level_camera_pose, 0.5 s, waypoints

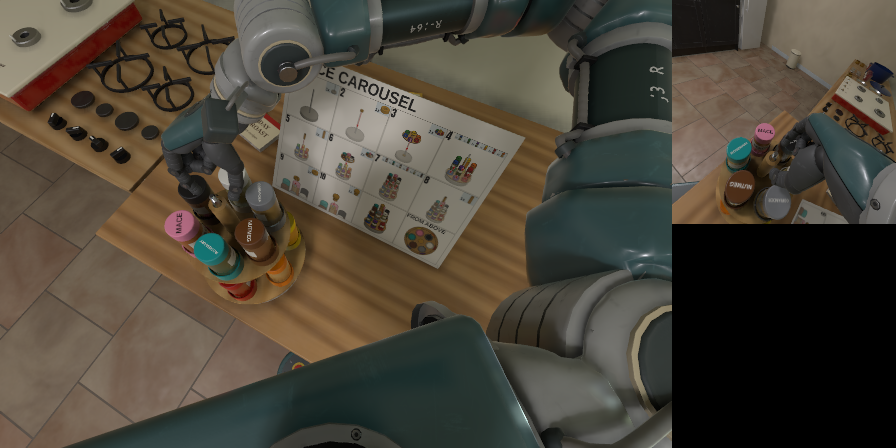R -166 365 214, -5 96 -27, -99 -1 17, 24, tips 15 20 124, 15 74 126, 6 44 72, -10 41 62, -22 40 57. Base. Head -17 66. Camera 643, 0 91 41, 100 0 0
R458591304495596473401499517024t500500500i500500500m500500500r500500500l500500500 B500500500 E500500

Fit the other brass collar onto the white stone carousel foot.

R472585320488599488425499566029t500496500i500503500m500500501r500499503l501499503 E501500
